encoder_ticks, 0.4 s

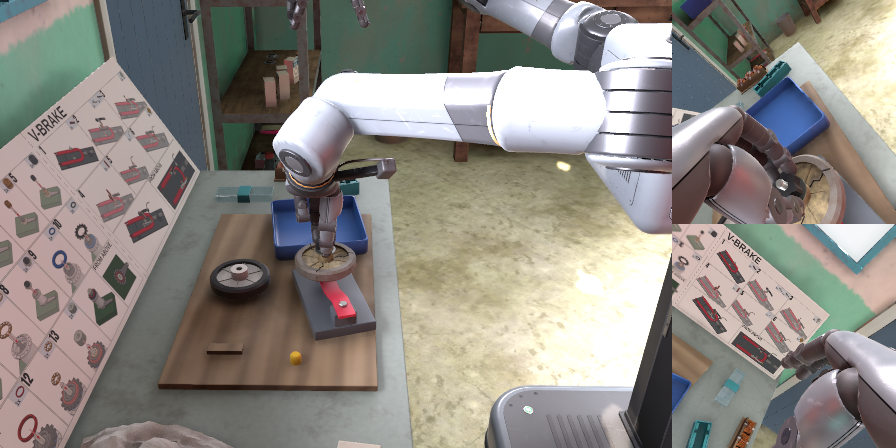R joints 84 71 -39 90 -103 96 -145, 575 -193 332, 0 0 -100, 100 0 0, 96, tips 17 -13 122, 29 106 123, 6 107 125, -18 107 121. L joints 102 72 -98 99 139 -54 -54, 571 150 99, -1 1 -100, -11 99 1, 19, tips 16 -28 124, 25 -64 125, 6 -64 124, -13 -41 58. Torso joints 471. Camera 522 952 581, 4 -87 -49, -100 -3 -1
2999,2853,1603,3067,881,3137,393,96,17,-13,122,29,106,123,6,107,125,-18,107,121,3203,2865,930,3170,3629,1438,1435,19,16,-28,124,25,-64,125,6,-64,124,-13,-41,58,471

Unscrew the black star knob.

3000,2851,1602,3065,880,3138,392,96,17,-13,122,29,106,124,6,107,125,-18,107,121,3429,2907,639,3379,3330,1740,2055,5,18,-43,120,24,-54,122,6,-58,122,-13,-42,57,470
